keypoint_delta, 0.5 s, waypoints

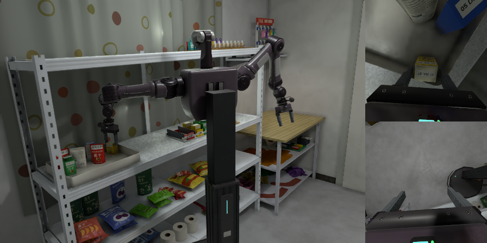R 676 506 1764, 19 95 -23, -85 4 -53, 110. L -483 555 1651, 0 100 0, -90 0 44, 67. Base. Camera 633, -1 26 97, 100 5 0

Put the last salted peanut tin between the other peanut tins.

R501500500500501500500501500 L500500499521500491481500511 B500500500
